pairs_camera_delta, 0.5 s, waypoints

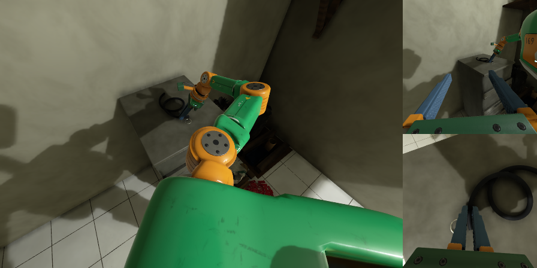R -95 -87 648, -55 49 68, -2 -82 57, 9. L -264 298 136, -4 -76 64, 100 -4 1, 80. Camera 495, 1 -58 -82

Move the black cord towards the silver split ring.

R: position x=-1 y=+6 z=-3 rotation rx=+0.0 ry=-0.1 rz=+0.2 grip=-3 | L: position x=+1 y=+0 z=+1 rotation rx=+0.0 ry=+0.2 rz=+0.0
